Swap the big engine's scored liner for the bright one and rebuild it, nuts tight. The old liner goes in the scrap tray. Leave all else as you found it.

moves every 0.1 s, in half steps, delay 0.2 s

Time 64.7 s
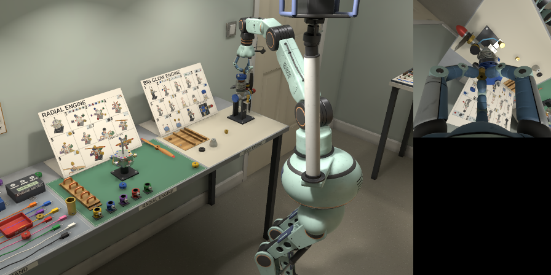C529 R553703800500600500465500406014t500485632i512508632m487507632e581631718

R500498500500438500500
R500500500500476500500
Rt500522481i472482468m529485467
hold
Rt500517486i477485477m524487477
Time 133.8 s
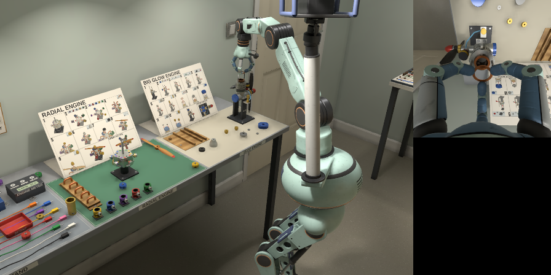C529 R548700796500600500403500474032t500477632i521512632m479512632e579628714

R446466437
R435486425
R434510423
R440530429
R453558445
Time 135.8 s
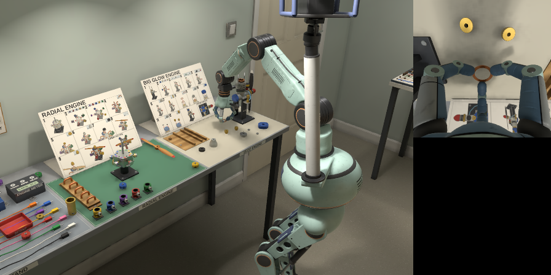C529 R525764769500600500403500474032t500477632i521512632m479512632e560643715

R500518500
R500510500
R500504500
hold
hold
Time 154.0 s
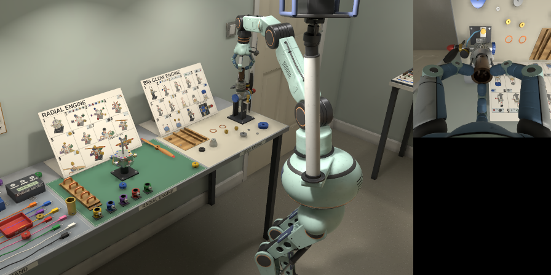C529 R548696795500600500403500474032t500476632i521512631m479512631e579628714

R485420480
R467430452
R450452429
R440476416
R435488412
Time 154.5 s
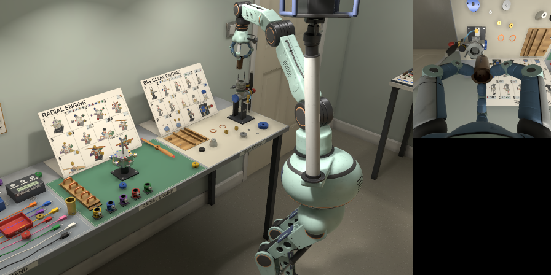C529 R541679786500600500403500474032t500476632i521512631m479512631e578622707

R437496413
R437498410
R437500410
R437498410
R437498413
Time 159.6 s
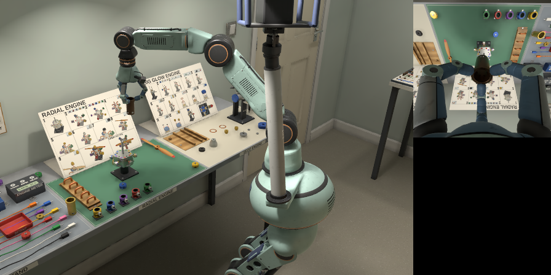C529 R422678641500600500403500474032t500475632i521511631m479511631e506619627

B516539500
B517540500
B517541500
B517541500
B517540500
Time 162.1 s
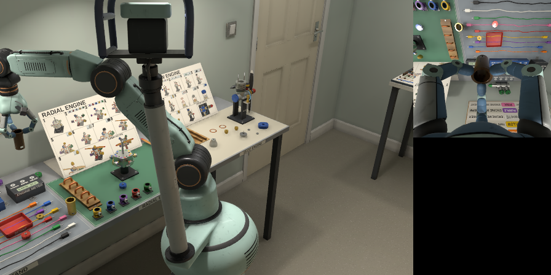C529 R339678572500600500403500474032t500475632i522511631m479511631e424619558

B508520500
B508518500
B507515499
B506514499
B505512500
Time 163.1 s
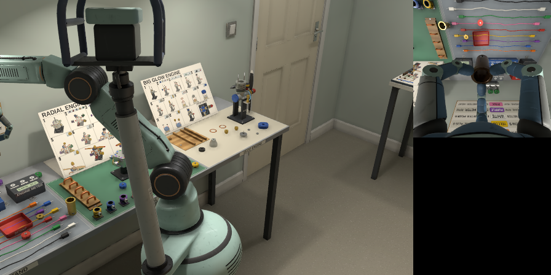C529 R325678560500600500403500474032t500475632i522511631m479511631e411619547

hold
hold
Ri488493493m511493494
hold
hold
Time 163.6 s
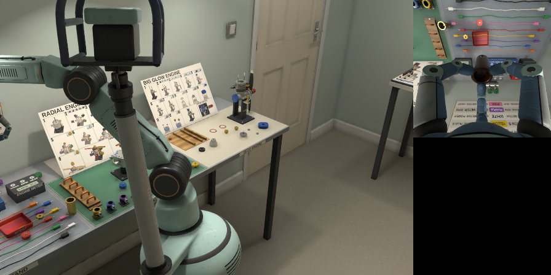C529 R325678560500600500403500474032t500475632i522511631m479511631e411619547

hold
R502516501
R502538501
R504564501
R504582501
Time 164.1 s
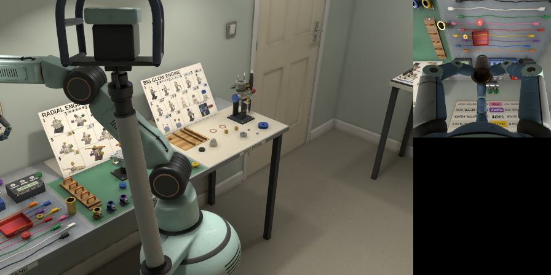C529 R325680560500600500403500474032t500475632i521511631m479511631e411619547

R505594504
R505598504
R506600502
R504600501
R503602503499500502500
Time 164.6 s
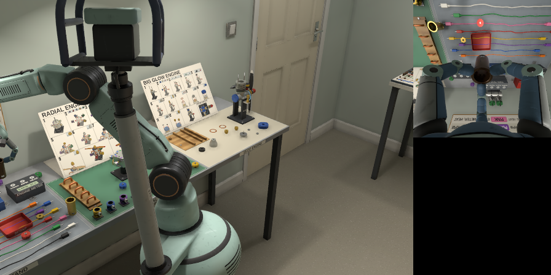C529 R326705561500600500403500474032t500475632i521511631m479511631e409621548

R503600503
R502596501
R500584500
R500572500
R500558500
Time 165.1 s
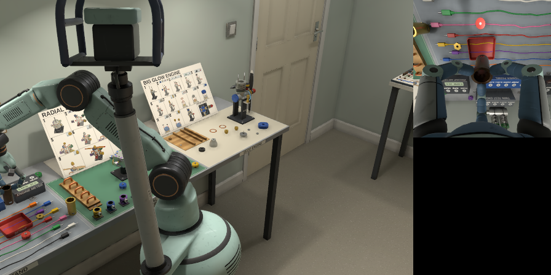C529 R327732561500600500403500474032t500475632i521511631m479511631e403628550

R500540500
R500528500
R500512500
hold
hold
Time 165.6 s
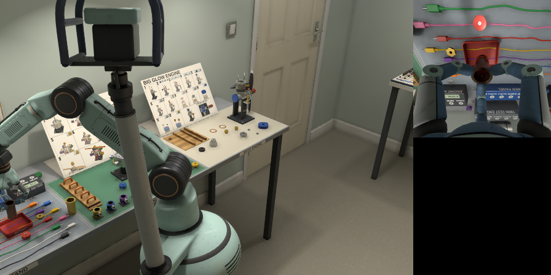C529 R327744561500600500403500474032t500475632i521511631m479511631e399633550

R500500500
hold
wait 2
R500514500
R500528500
R500536500
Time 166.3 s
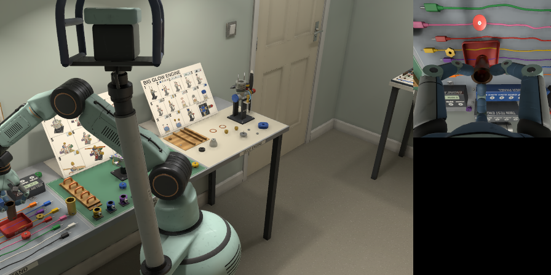C529 R327745561500600500403500474032t500475632i521511631m479511631e399633550

R500538500
R500532500
R500522500
R500514500
R500510500
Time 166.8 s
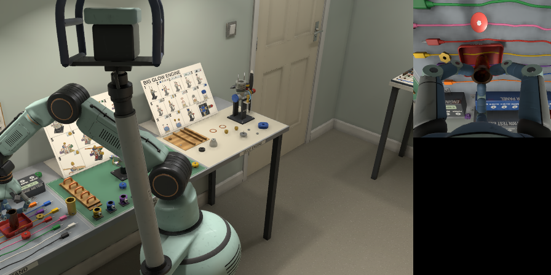C529 R327754561500600500403500474032t500475632i521511631m479511631e396638551

R500504500
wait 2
Rt500507496i491494496m509494496
Rt500503499i497498499m503498499
Rt500499500i501500500m499500500
Rt500497500i502501500m497501500
Rt500495500i504502500m496502500
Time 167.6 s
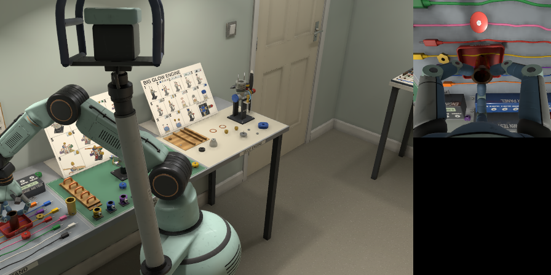C529 R327755561500600500403500474033t500475632i522512632m478512632e395638551

R500502500t500491504i508505504m492505504
Ri507505504
Rt500496503i504503503m496503503
hold
Rm500501500
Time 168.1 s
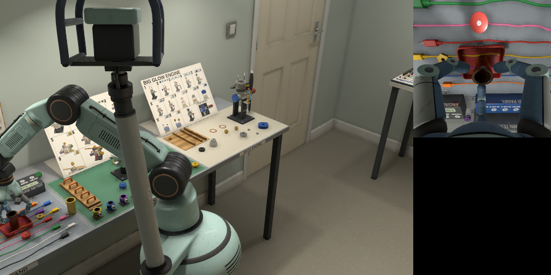C529 R327755561500600500403500474052t500466635i530517635m470516635e395638551

hold
hold
hold
R500482500t500502499i499500500m501500500
R503462500t500504498i495497498m505497498
R510438503t500501498i498499497m502499497
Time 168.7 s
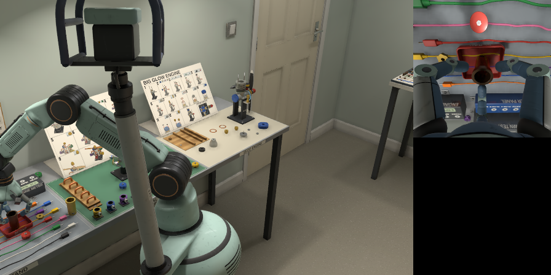C529 R327755561500600500403500474053t500466636i530517636m470517636e396637551

R522424511t500502499i496498498m504498498
R550434524t500506497i492495496m508495496
R577456536t500499501i501501500m499501500
R591476545t500497500
R592490546m495503501
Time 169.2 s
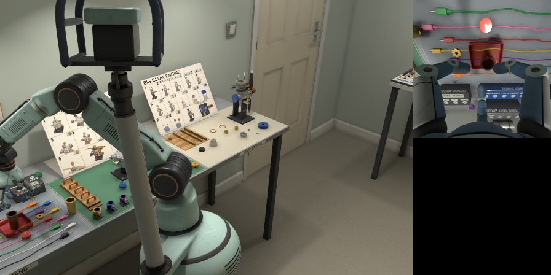C529 R335739565499600500403499474038t500472632i523513632m477513632e407624552

R592498546
R592502543
R589506543
R582510540
R564518530501500498500
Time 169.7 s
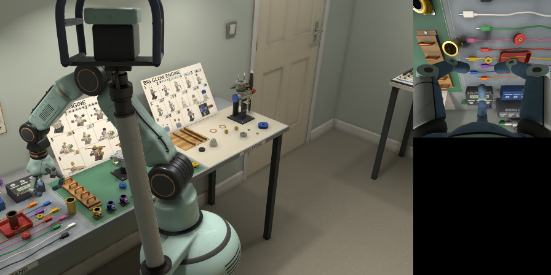C529 R360737577499600499403499474048t500467633i527516633m472516633e421614556

R544524522
R525526513
R510524506
R502514501
hold
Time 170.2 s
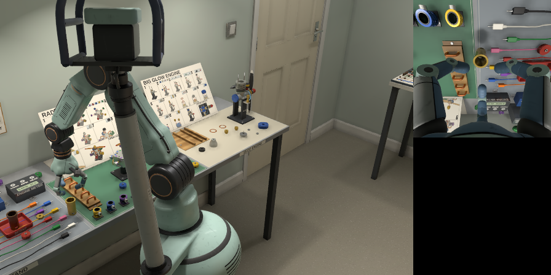C529 R373743583499600500403499474048t500467633i527516633m472516633e424613559

hold
hold
hold
R497518500
R497536500
R499544502
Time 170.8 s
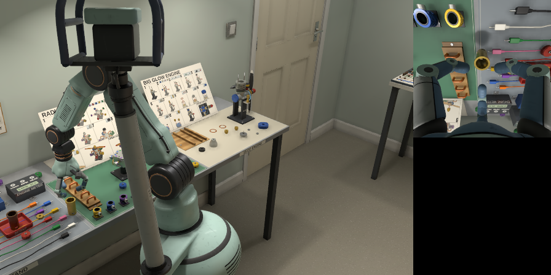C529 R373744583500600500403500474048t500467633i527516633m472516633e422614559

R499546502
R500540500
R500528500
R500514500
hold
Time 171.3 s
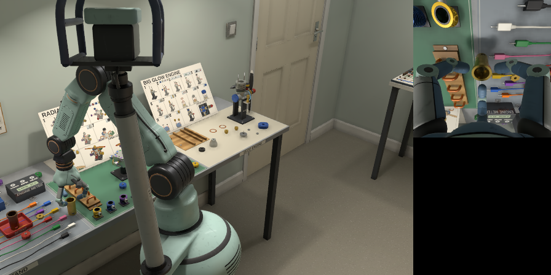C529 R373755583500600500403500474048t500467633i527516633m472516633e416620562

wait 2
Rt500505500i496498500m504497500
hold
Ri495497500m504497500
Rt500506500i495497500m505497500
Rt500507500i495497500m505497500
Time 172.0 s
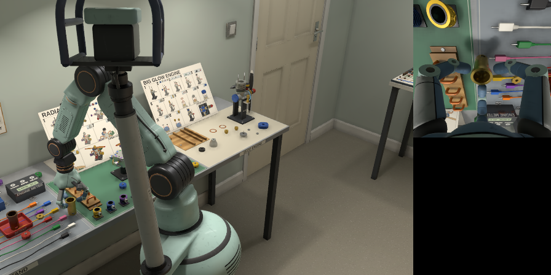C529 R373756583500600500403500474041t500471633i524514633m475514633e416620562

Rt500501500i495497500m505497500
Rt500501498i496497497m504498497
Rt500506496i491494494m509495494
Rt500511494i486492490m513493491
Rt500512494i486492490m514492491
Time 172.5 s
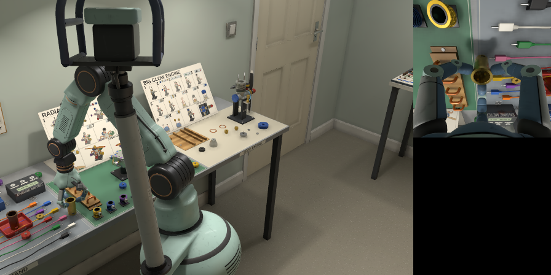C529 R373756583500600500403500474034t500474633i521512633m479512633e416620562

Rt500511494i486492491
hold
hold
R500496500
R500490500
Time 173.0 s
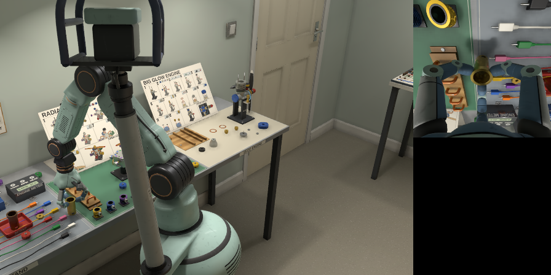C529 R373756583500600500403500474032t500475632i520512632m479512632e416620562

R500474500
R500456500
R500430500
R500410500
R501398498
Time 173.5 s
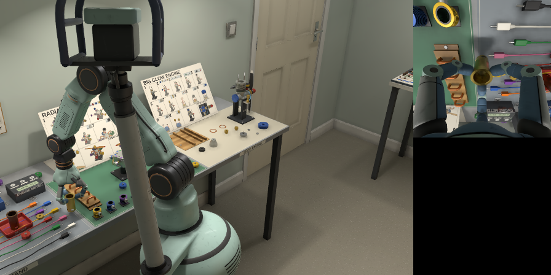C529 R373749583500600500403500474032t500475632i520512632m479512632e421615560

R501392498
R500392500
R500394500
R500390500
R500392500
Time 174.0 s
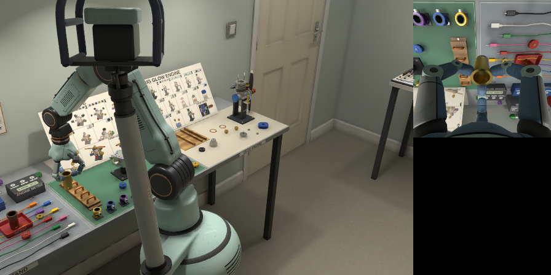C529 R373721583499600500403499474032t500475632i520512632m479512632e437604552

R502392501i488491492m513492492
R503392505
R507394519
R514404536
R524422559
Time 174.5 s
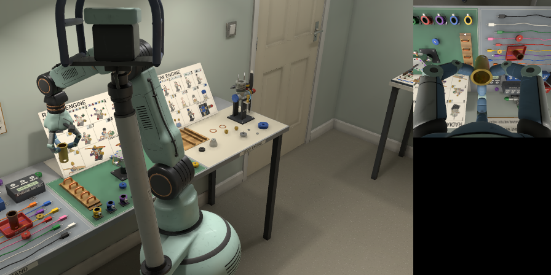C529 R373692584499600500403499474032t500475632i520512632m479511632e448600546

R531442581
R537468593
R540486599501500498500
R540496602
R539500600
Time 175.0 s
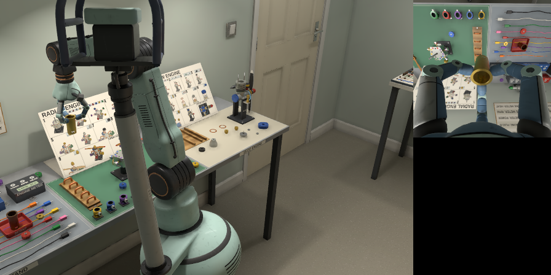C529 R381676604499600499403499474032t500475632i520512632m479511632e448601550

R540502602
R542502603
R540500602
R540500602
R539502600
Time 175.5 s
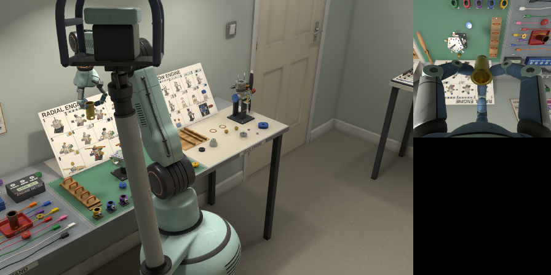C529 R392675631499600499403499474032t500475632i520512632m479511632e444605563

R540502602501500498500
R540500602
R538500597
R536500591
R533500582
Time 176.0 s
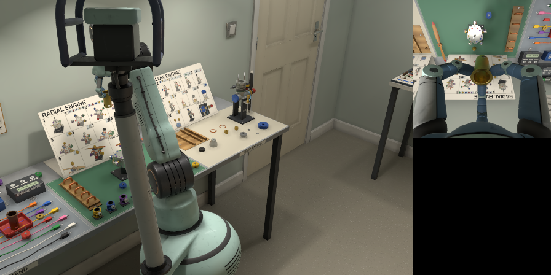C529 R403675659500600499403499474032t500475632i520512632m479511632e441616583

R529500568
R520500551
R511500527
hold
hold
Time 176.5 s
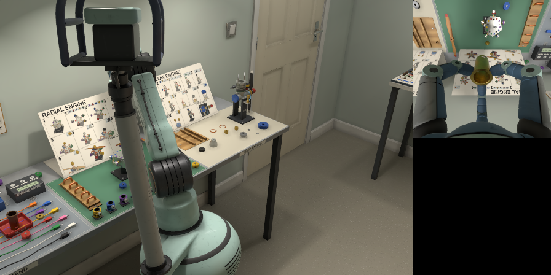C529 R410676677500600499403499474032t500475632i520512632m479511632e442628598

R498500499501500498500
hold
hold
R500498500
B500499500
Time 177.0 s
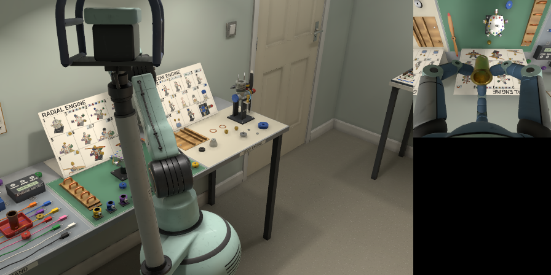C529 R410676678500600500403500474032t500475632i520512632m479511632e442628598

B499497500
B498495500
B497493500
B496491500
B495488500
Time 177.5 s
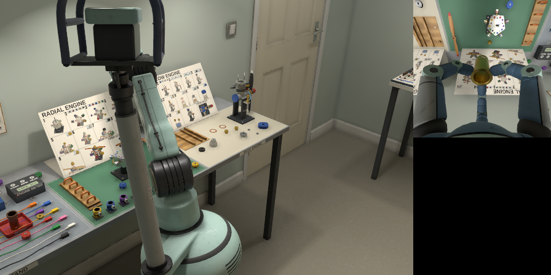C529 R411675679500600500403500474032t500475632i520512632m479511632e443628599

B494486500
B494484500
B493483500
B492481500
B492479500
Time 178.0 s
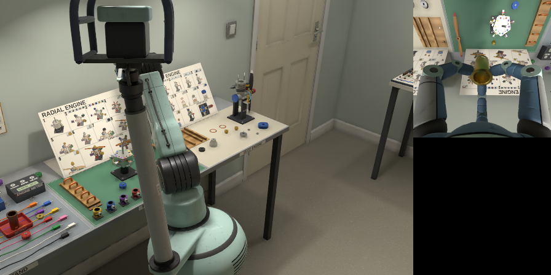C529 R417675684500600500403500474032t500475632i520512632m479511632e449628605

B491477500
B490475500
B489473500
B489472500
B488471500
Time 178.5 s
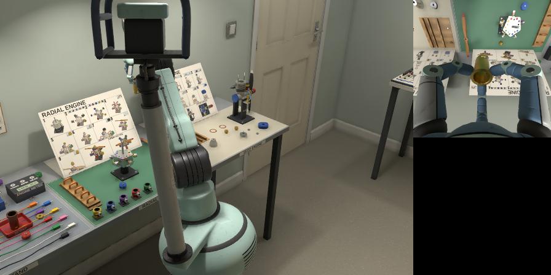C529 R427675692500600500403500474032t500475632i520512632m479511632e460628614

B487469500
Rt500511494i488491493m512491492 B487468500
B487467500
B486465500
B485464500
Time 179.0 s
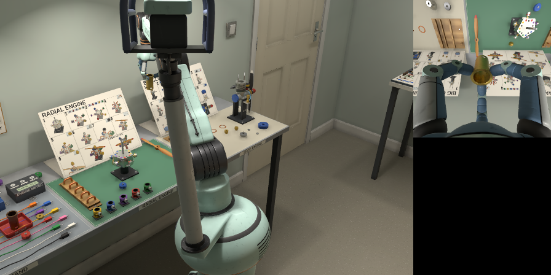C529 R441675704500600500403500474032t500475632i520512632m479511632e474628626

B485463500
B485462500
B485462499
B484461499
B484460500
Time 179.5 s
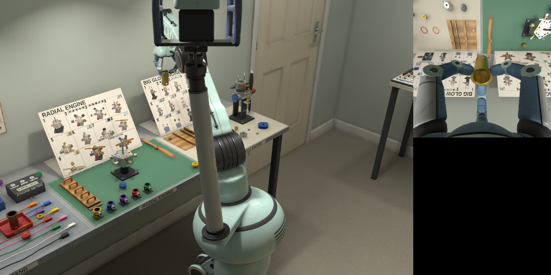C529 R457675718500600500403500474032t500475632i520512632m479511632e490628640

B484460500
B484460500
B483459500
B483459500
B484460500
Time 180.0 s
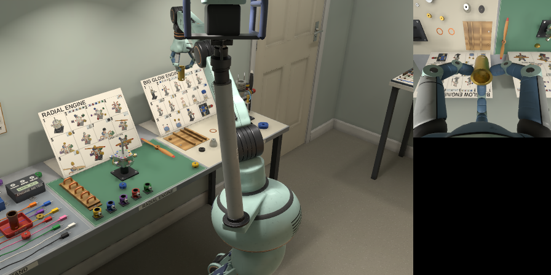C529 R474675733500600500403500474032t500475632i520512632m479511632e508628655

B484459500
B484459500
B484460500
B484461500
B484461500
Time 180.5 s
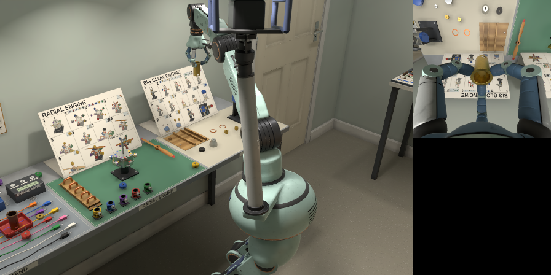C529 R493676749500600500403500474032t500475632i520512632m479511632e526628671

B484461500
B485462500
B485464500
B485464500
B486465500
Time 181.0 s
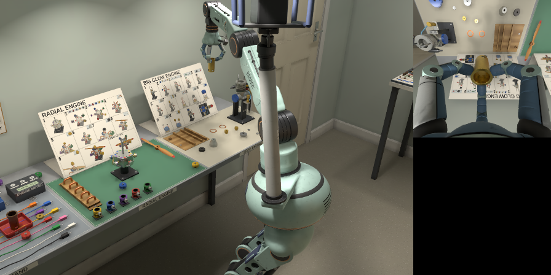C529 R510676764500600500403500474032t500475632i520512632m479511632e543628686

B487466500
B487468500
B487469500
B488470500
B489472500
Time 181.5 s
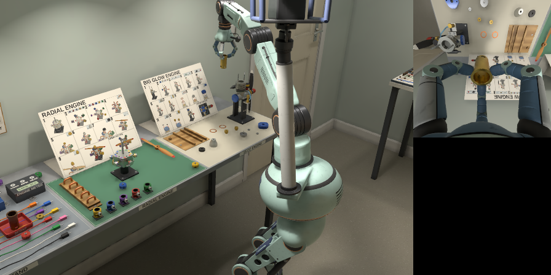C529 R525676777500600500403500474032t500475632i520512632m479511632e558628698

B489474500
B490475500
B491476500
B491478499
B492481499
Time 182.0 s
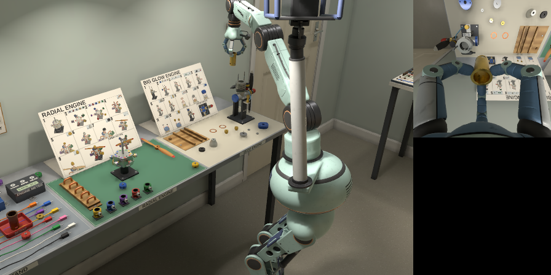C529 R537675787500600500403500474032t500475632i520512632m479511632e569628708

B493483500
B494484501
B494486500
B495488500
B496490500
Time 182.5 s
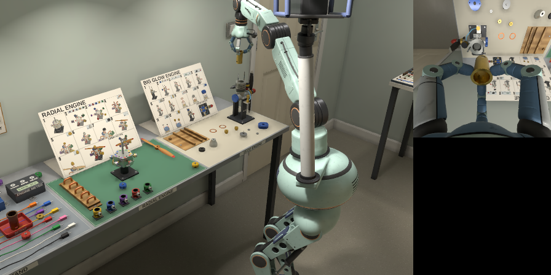C529 R545675794500600500403500474032t500475632i520512632m479511632e577628715

B497492500
B498495500
B499497500
hold
hold
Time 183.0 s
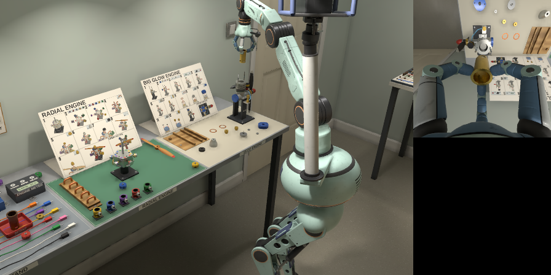C529 R549676797500600500403500475032t500475632i520512632m479511632e580628718

hold
hold
R498516496
R496536492
R495558491
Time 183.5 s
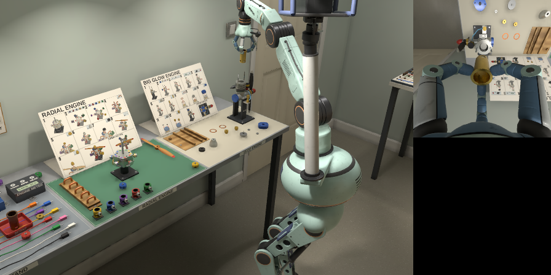C529 R549676797500600500403500475032t500475632i520512632m479511632e580628717

R498572493
R500572497
R500560500502500501500
R500542500
R498528499502500501500
